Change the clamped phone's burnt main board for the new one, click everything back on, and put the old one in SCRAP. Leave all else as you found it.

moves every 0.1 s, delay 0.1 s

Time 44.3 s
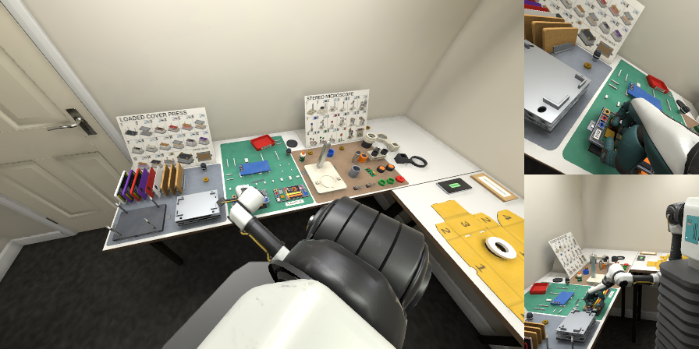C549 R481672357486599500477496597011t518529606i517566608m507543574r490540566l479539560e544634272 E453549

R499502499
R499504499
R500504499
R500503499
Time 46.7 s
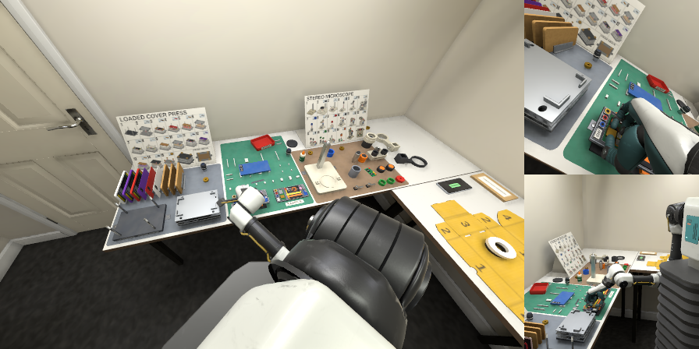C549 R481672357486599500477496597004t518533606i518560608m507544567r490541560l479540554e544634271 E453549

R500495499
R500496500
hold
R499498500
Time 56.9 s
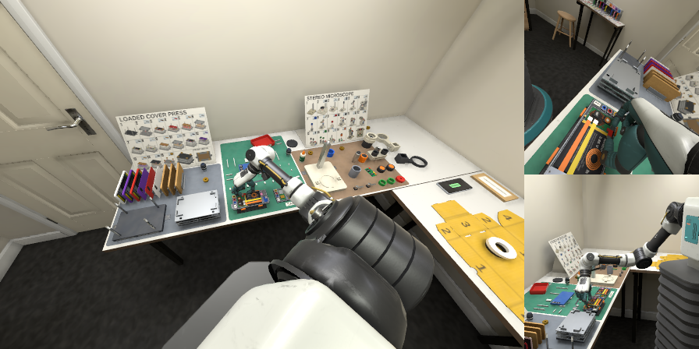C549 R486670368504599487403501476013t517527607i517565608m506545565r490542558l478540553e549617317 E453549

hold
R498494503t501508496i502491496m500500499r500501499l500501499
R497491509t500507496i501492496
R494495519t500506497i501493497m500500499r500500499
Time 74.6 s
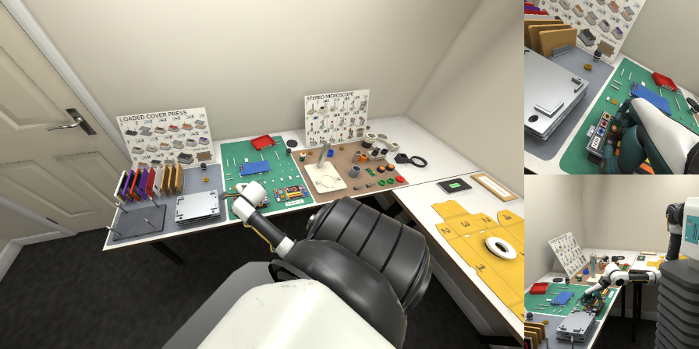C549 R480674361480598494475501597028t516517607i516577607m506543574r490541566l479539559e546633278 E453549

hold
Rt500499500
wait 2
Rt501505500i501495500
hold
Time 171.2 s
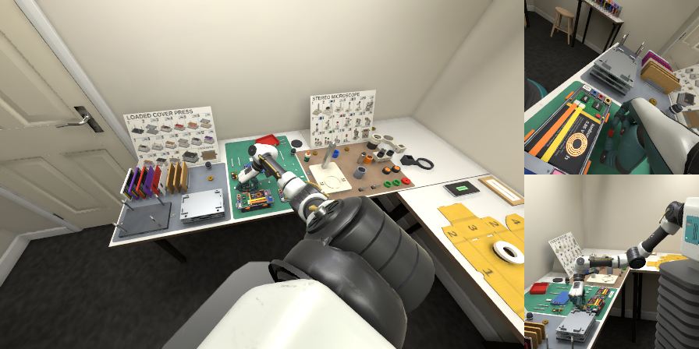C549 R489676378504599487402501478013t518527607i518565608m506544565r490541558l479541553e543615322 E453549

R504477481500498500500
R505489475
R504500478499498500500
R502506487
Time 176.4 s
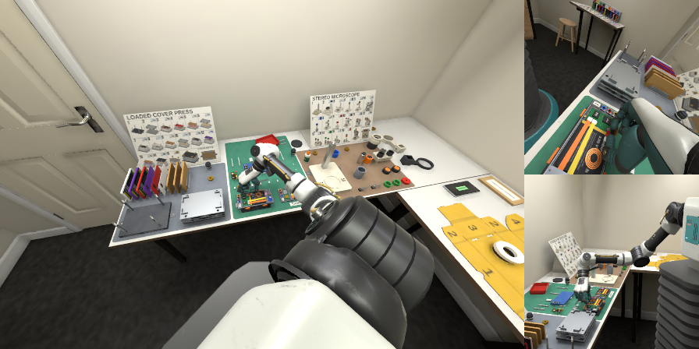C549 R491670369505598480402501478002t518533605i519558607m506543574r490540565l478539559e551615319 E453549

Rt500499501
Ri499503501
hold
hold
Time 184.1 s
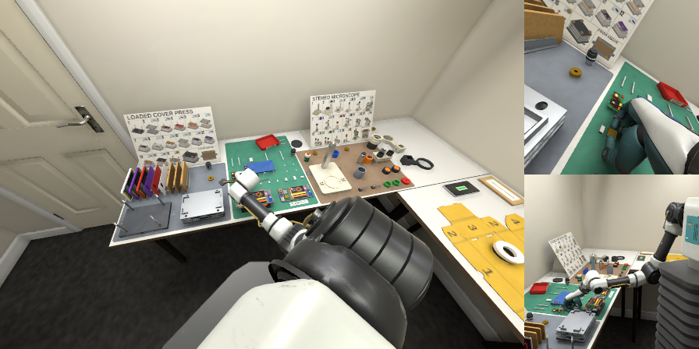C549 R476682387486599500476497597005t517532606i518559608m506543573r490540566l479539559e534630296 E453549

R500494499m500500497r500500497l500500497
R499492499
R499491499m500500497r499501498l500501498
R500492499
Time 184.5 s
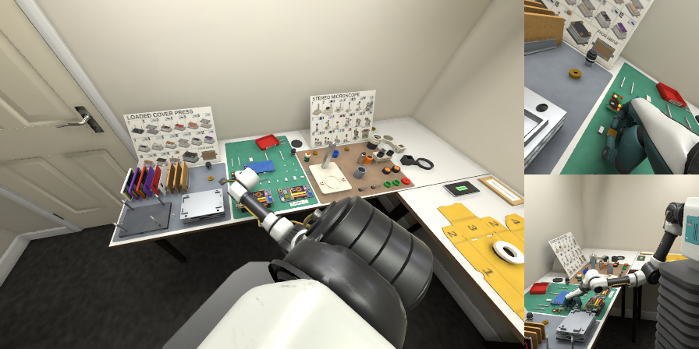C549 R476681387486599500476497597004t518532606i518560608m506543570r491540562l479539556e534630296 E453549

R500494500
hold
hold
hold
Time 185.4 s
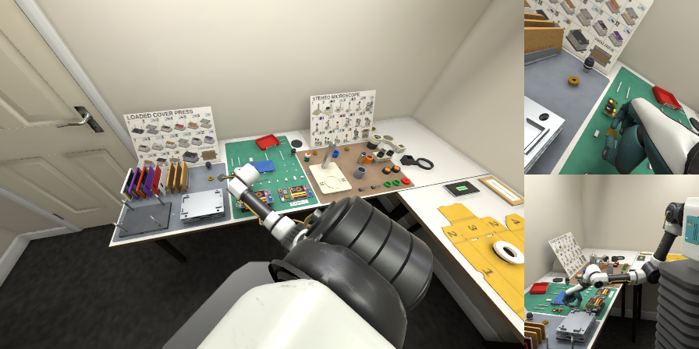C549 R477672384485599500476496597004t518532606i518560608m506543568r490541561l479540555e540631294 E453549

R516491452499501503500
R517498449499501503500
R515500454499501503500
R511505466499500503500
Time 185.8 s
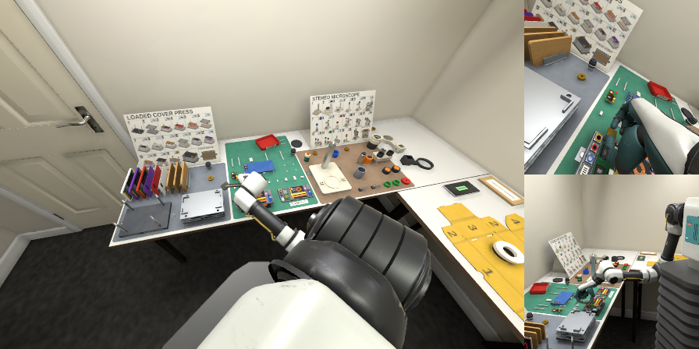C549 R483668368482598500478496597004t518532606i518560608m506543568r490541561l479540555e549632283 E453549

R506510479
R502510491
R500508498
hold
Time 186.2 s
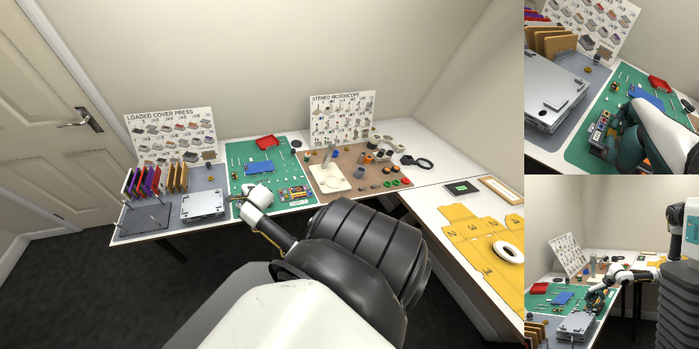C549 R486671359479598499478496597004t518532606i518560608m506543568r490541561l479540555e554632275 E453549

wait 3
R499499499
hold
hold
R499500500500501500500
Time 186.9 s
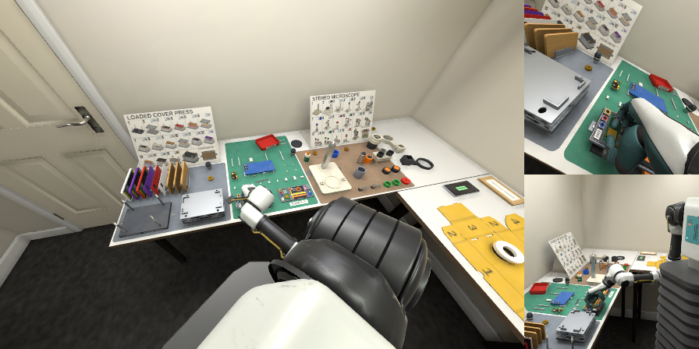C549 R486673359479598499478496597004t518532606i518560608m506543568r490541561l479540555e554632274 E453549

R499501500
R499501499500501500500i501496498
R499501499500501500500
R499502499500502500500
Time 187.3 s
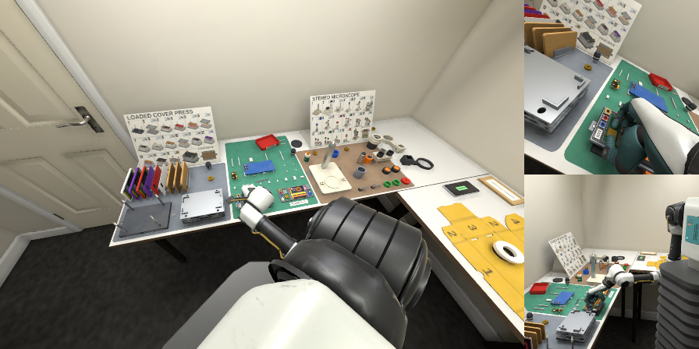C549 R486673359479598499479496598004t518532606i518560608m506543568r490541561l479540555e554632274 E453549

R499502500
R499502500
R499503499500501500500
hold
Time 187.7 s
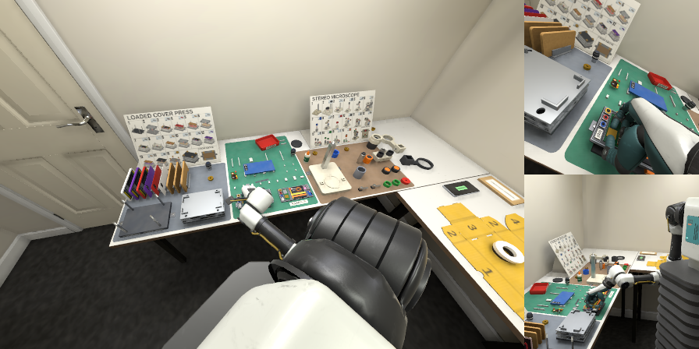C549 R486674359479598500480496598004t518532606i518560608m506543568r490541561l479540555e553633274 E453549

hold
hold
R499499500500500500500
hold
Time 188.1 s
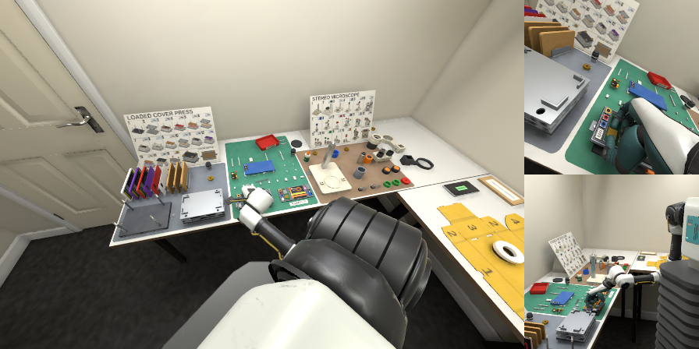C549 R486674359478598500481496598004t518532606i518560608m506543568r490541561l479540555e553633273 E453549

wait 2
Rt500501500i500497499
Rt500501500i500499500
Rt500498500i500502500
Rt500496500i500504500
Rt500495500i500505500
hold
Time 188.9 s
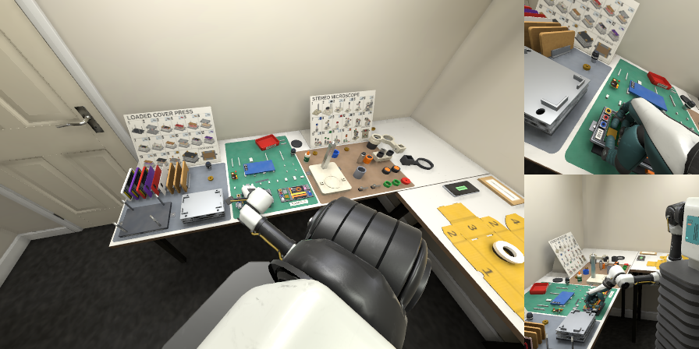C549 R486674359478598500481496598006t518531606i518561608m506543568r490541561l479540555e553633273 E453549

Rt500497500
hold
Ri499502500
R499498499t500501500
R500497499499500499500
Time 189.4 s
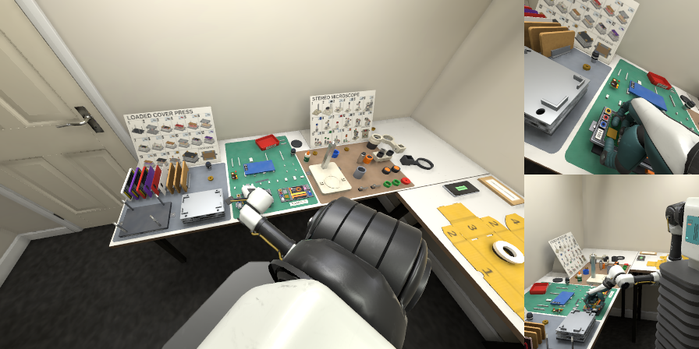C549 R486674359478598500481496598012t518527606i518565608m506543568r490541561l479540555e553633273 E453549

R500495500
R499494500m500500503r500500502l500500502
Rm500500504l500499503
Rm500500505r500500502
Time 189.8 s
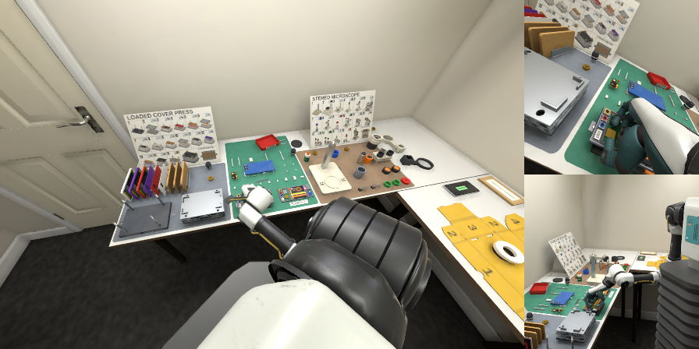C549 R486673359479598499481497598012t518528606i517566608m506543570r490541562l478540556e553633274 E453549

Rr500500502l501499502
Rr500500502
Rr500500502l500500501
Rl500500501
Rm500500501
R499498500
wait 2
R499499500
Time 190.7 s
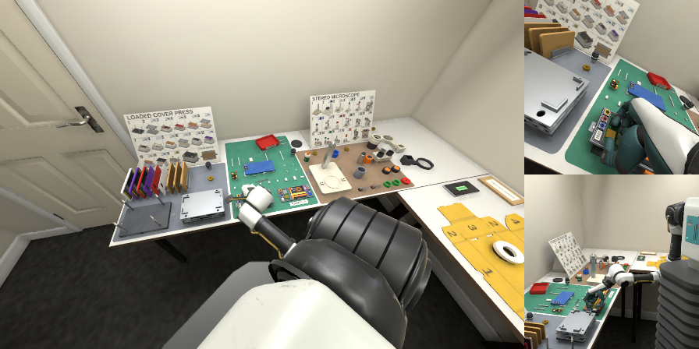C549 R486672359479598499481497598012t518528606i517566608m506543574r490540566l478539560e553633274 E453549

hold
Rt500498500i500502500
R499493501
R500486504
R500486516500500499500
R501491530499499497500
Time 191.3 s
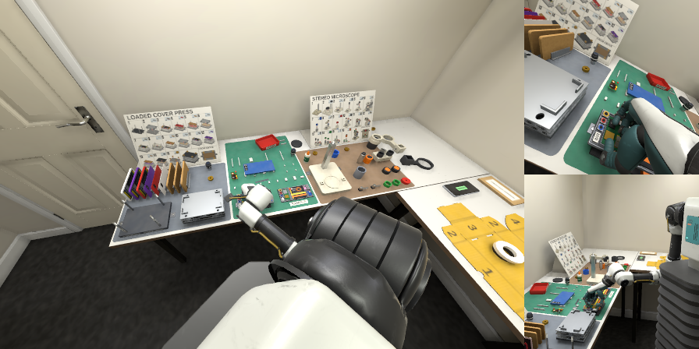C549 R486670360479598499481497598014t518526606i517568608m506543574r490540566l478539560e553632275 E453549

R501496543498498496500
R501498549498498496500
R502501548499499496500
R501504543499499497500
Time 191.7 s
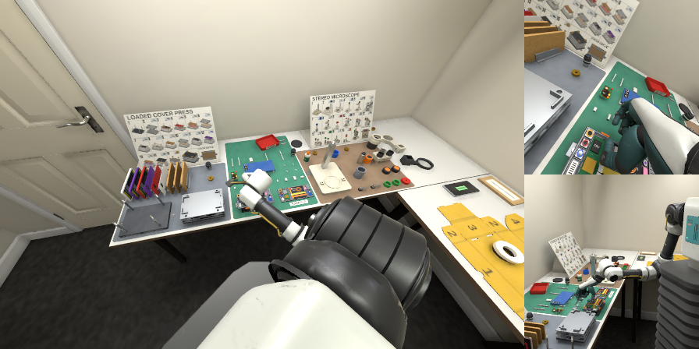C549 R487668375483599497479500598014t518526606i517568608m506543574r490541566l478539560e552630291 E453549

R501512530499499498500
R500519518500499499500
R500521507
R500518501
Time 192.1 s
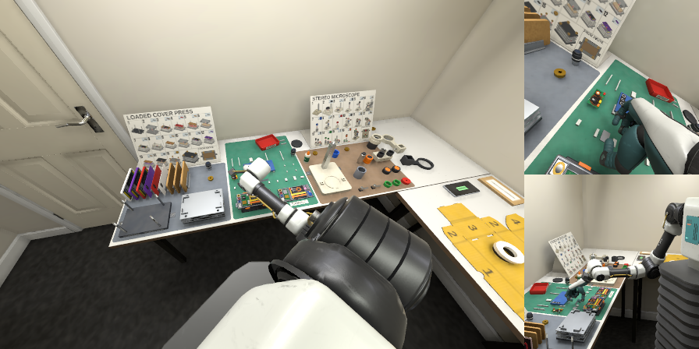C549 R487673388487599495478502597014t518526606i517568608m506543574r490541566l478539560e546627300 E453549

R500513499
R500508499
R500503499
hold
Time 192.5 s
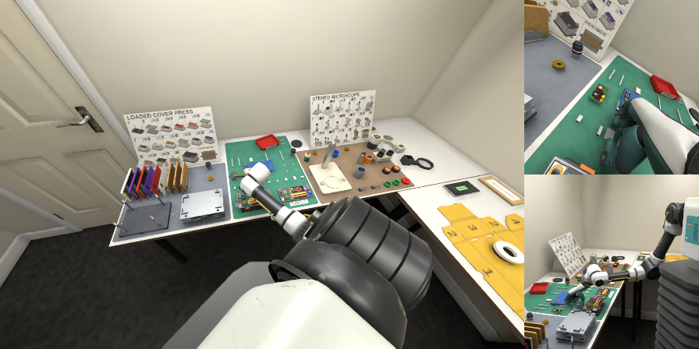C549 R487680389486599495477502597014t518526606i517568608m506543574r490541566l478539560e544628300 E453549

hold
hold
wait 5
R500501499
R500503499
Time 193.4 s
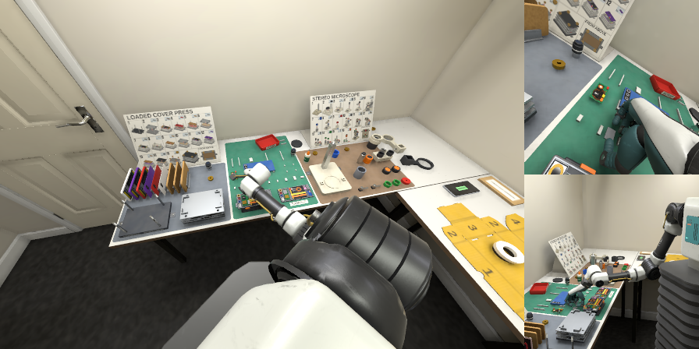C549 R487680389486599495478502597014t518526606i517568608m506543574r490541566l478539560e544628300 E453549

R500504499500499499500
R500503500
hold
hold
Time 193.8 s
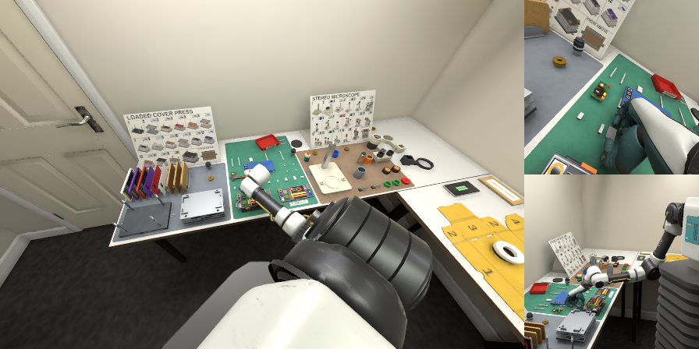C549 R488682389487599495477502597014t518526606i517568608m506543574r490541566l478539560e544628300 E453549

hold
Rt500505500i501495500
hold
Ri500495500
Ri500495500
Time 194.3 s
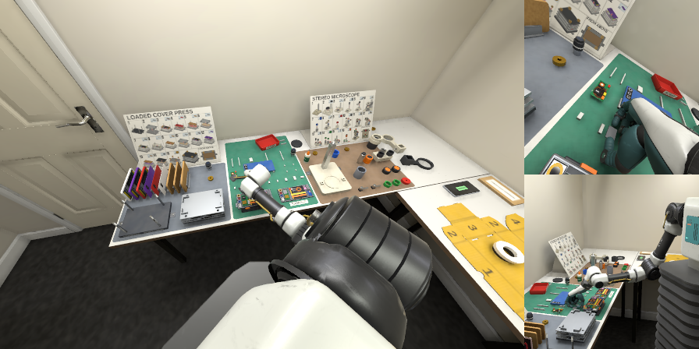C549 R488682389487599495477502597009t518530606i518564608m506543574r490541566l478539560e543628300 E453549

Rt500498500i500498499m500500499
Rt500500499m500500497r500500498l500500498
R500498499t500503499i500497499r500500497l501500497
R499495499m500500497r500500497
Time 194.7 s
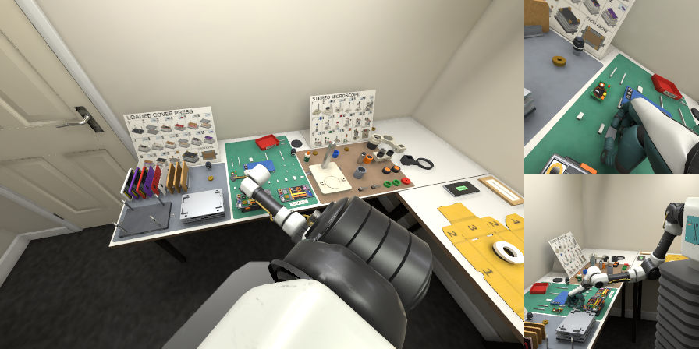C549 R488682389487599495477502597009t518529606i518562608m506543572r490540565l478539558e544628300 E453549

R499493499m500500497r500500497l501501498
R500492499t500502499r500501498l500501498
R500492499i501497498
R500493499m500500499
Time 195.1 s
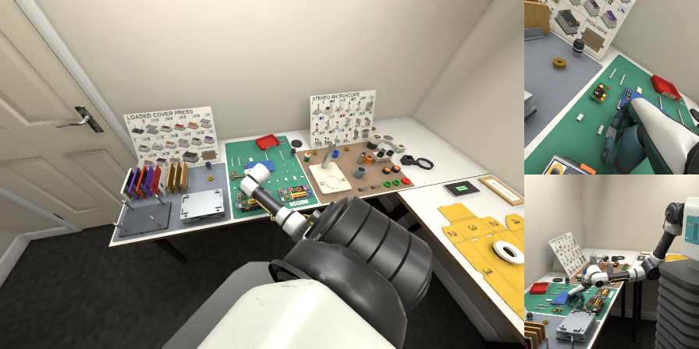C549 R487680389487599495477502597008t518530607i518563609m506543569r490541562l479540556e544628300 E453549

R499494499
hold
hold
hold
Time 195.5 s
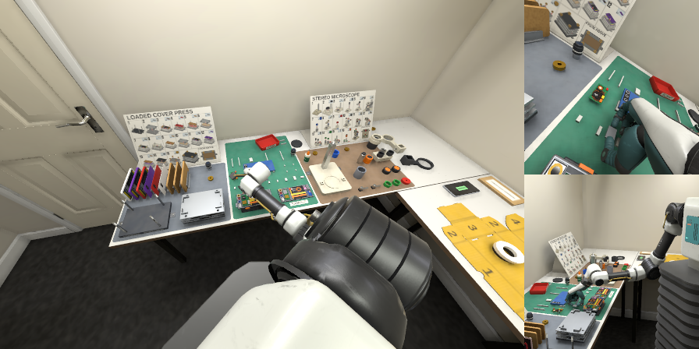C549 R487679389487599495477502597008t518530607i518563608m506543568r490541561l479540555e545628300 E453549

R500491499
R500482498
R499474491500500501500
R497472481500500502500
R496480467499500503500
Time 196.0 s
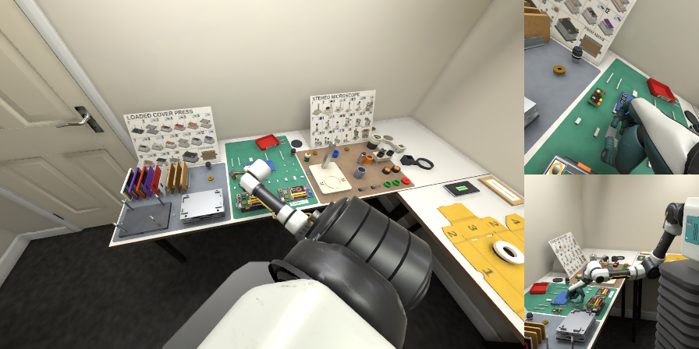C549 R487673387487599495477502597008t518530607i518563608m506543568r490541561l479540555e547627300 E453549

R495490457499500503500
R494497455499500503500
R494499461499500503500
R496505474499500503500
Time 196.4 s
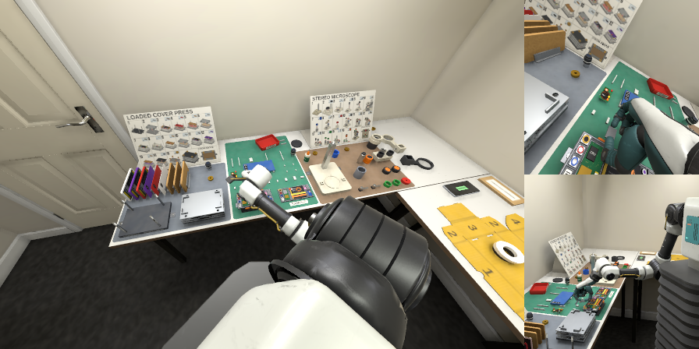C549 R486668373483598495477501597008t518530607i518563608m506543568r490541561l479540555e552630290 E453549

R498510485
R499510494
R499507498
hold
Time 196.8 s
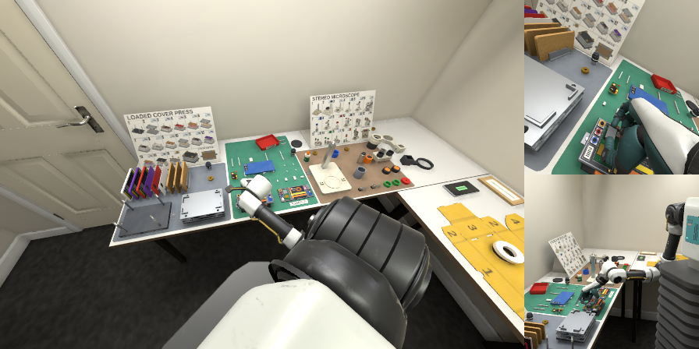C549 R485671365480598494477502597008t518530607i518563608m506543568r490541561l479540555e552631284 E453549

hold
hold
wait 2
R500500499
R500501499
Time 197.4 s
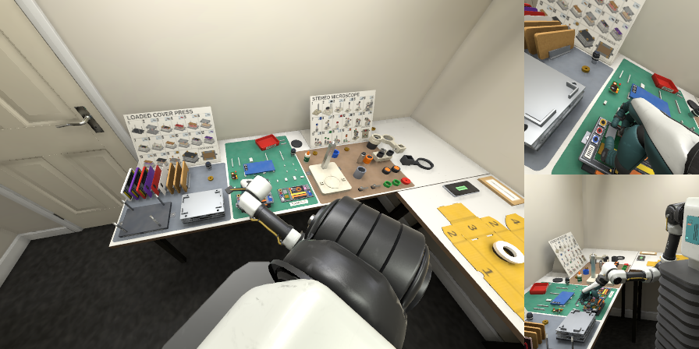C549 R485672365480598494477502597008t518530607i518563608m506543568r490541561l479540555e552631283 E453549

R500501499
R499501499
hold
hold
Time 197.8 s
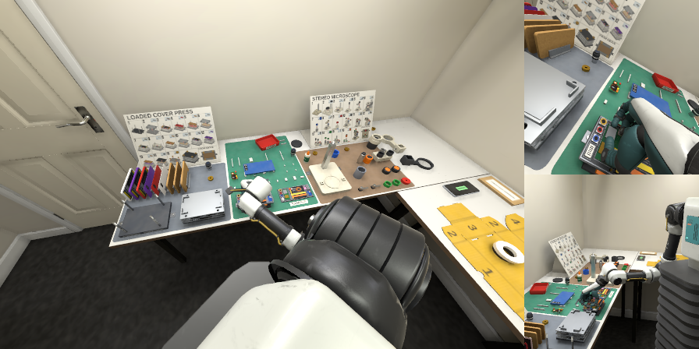C549 R485673365480598494477502597008t518530607i518563608m506543568r490541561l479540555e552632283 E453549

hold
Rt500501499i500498499
Rt500500499i500499500
Rt500498500i500502500
Rt500497500
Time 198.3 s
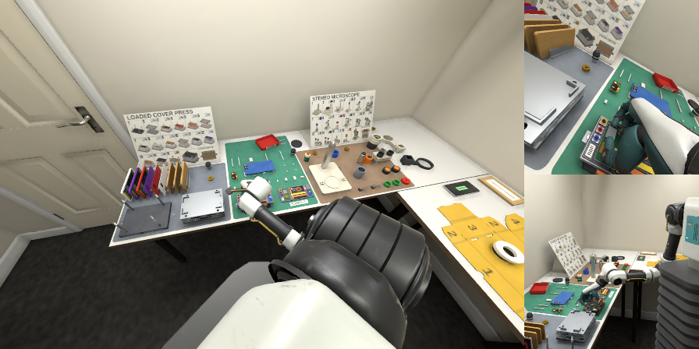C549 R485673365480598494477502597009t518529606i518563608m506543568r490541561l479540555e552632283 E453549

Rt500499501i500503500m500500501r500500501
Rt499500500m500500503r500500502l500500502
R499498500t500501500m500500504l500499503
R500496500r500500502
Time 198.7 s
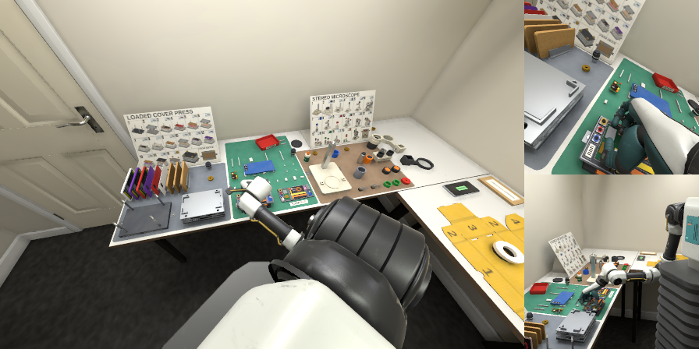C549 R485673365480598494477502597012t517528607i518566608m506543570r490541562l478540556e552632283 E453549

R500493500m500500502r500500502
R499493499m500500502l501500501
R499494499r500500502l501500501
Rr500499501
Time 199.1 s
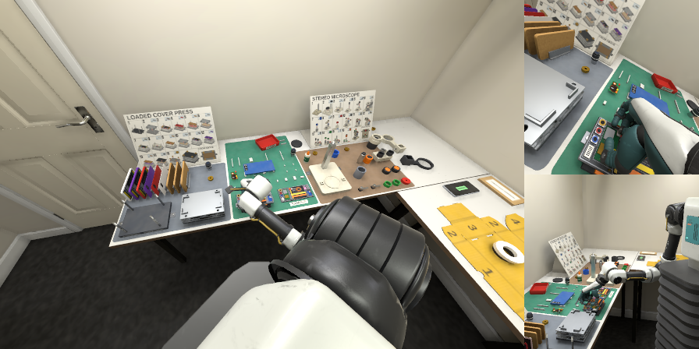C549 R485671365480598494477502597011t518528607i518566608m506543574r490541565l479539559e552631284 E453549

Rr500499501l500500501
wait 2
R500499496501500498500t500503498i500496498
R500499493502501496500t501513494i502487493m500500498r500500498l500500498
R500499491502501496500t500505498i500495498m500501500r500500499l500500499
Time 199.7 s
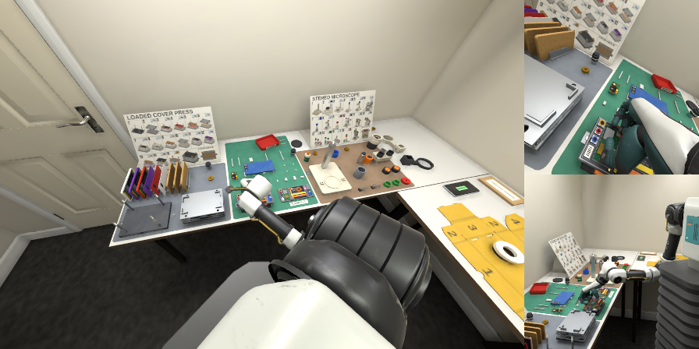C549 R485671365481598494477501597010t518529606i518565608m506543574r490540566l479539560e552632283 E453549

R500499492502501496500t501513495i502489495m500500498r500500498l500500498
R500499494t500497502i500501502m500500501r500500501l500500501
R499499496501500498500t501506498i501493498m500500499r500501499l501500499
Rt499492504i498508504m500500502r500500502l501500502
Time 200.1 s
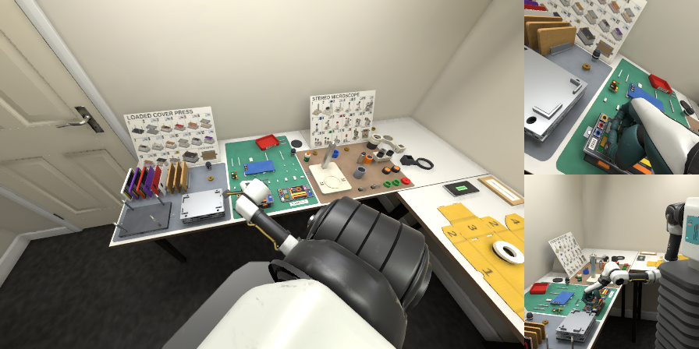C549 R486671362486599497478500598000t518540602i520554603m506543573r490540564l478539558e550633279 E453549

R499499499
hold
hold
hold
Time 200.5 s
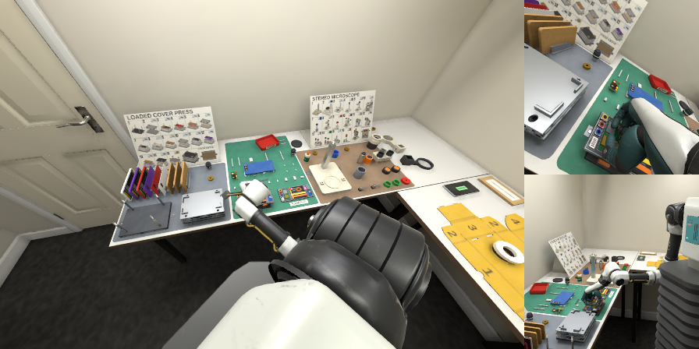C549 R485671362487599497478500598004t518533606i518561607m507543574r490540566l479539560e549633278 E453549

R499501499
R499502499
R500503499
R500503499
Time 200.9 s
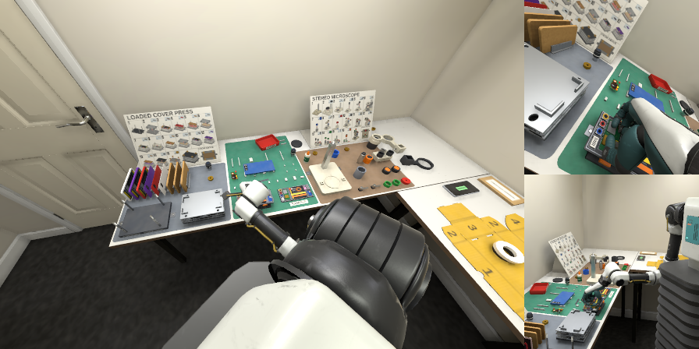C549 R485672362487599497478500598005t517532606i518562607m507543575r490540566l479539560e549633278 E453549

R499503500
R499502500
R500501500
hold
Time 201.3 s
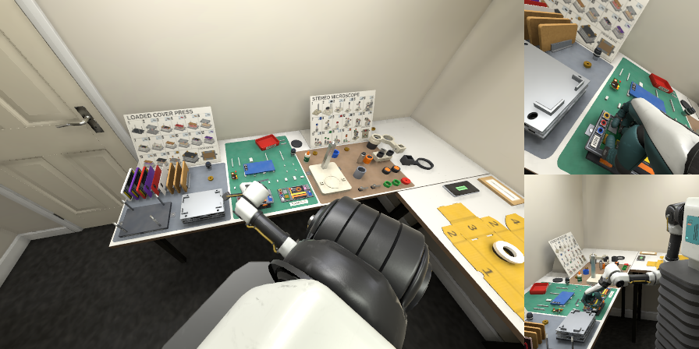C549 R485673362487599497478500598005t517532606i518562607m507543575r490540566l479539560e549633278 E453549

R500501500i500500501
R499501500
R498501499
R498502498
R499503498
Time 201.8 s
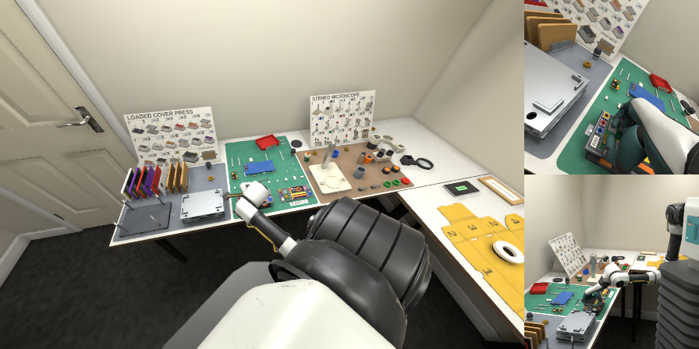C549 R485673362487599497478500598005t517532606i518561607m507543575r490540566l479539560e549633278 E453549

R500503498
R500504498
R500505499t501499501
R500506499
Rt501499502
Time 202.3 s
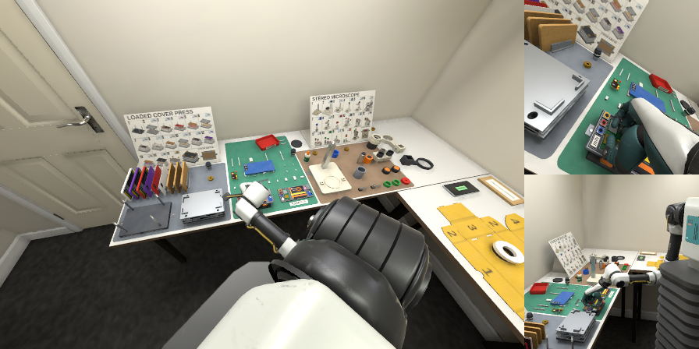C549 R485673362486599498478499598005t517533605i518561607m507543575r490540566l479539560e549633278 E453549

R500507499i499501502
hold
hold
R500501499
R500496499t500499503
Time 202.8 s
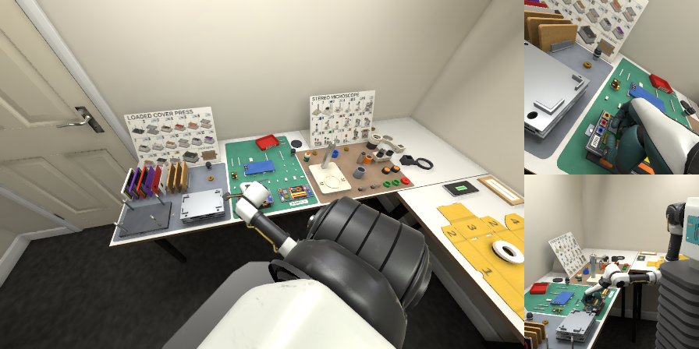C549 R485673363486599498478499597004t517533606i518561607m507543575r490540566l479539560e549633279 E453549

R499493499t500498503
R499491499
Rt500500499i500500499
R499496499t500501498
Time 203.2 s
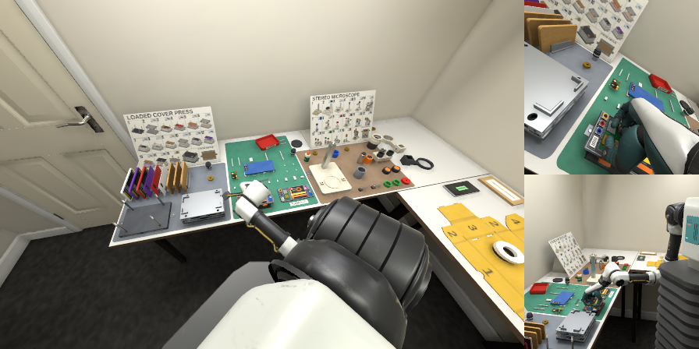C549 R486672362487599497478500598007t518531609i518562609m507543575r490540566l479539560e549633278 E453549

hold
hold
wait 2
R502493504
R506488511500499500500
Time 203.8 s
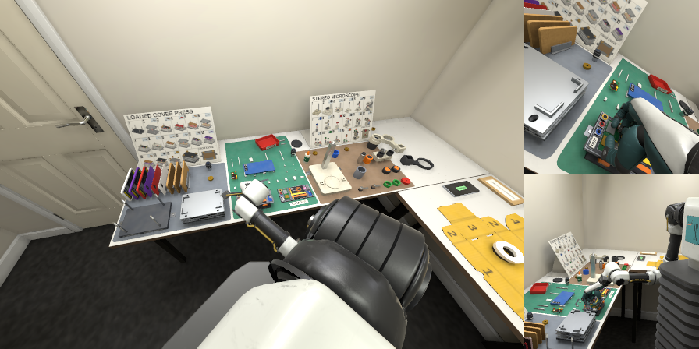C549 R486671362487599497478500598006t518532607i518562608m507543575r490540566l479539560e549633278 E453549

R514489525500498499500
R522495538500497499500
R527498547500496499500
R529499549500496499500
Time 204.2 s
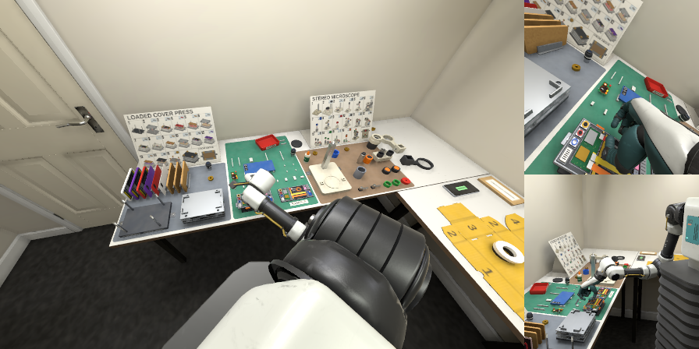C549 R492668373488599497475500597006t518532607i518562608m507543575r490540566l479539560e556629289 E453549

R529499549501497498500
R527501546501497498500
R522509537501497499500
R515518526
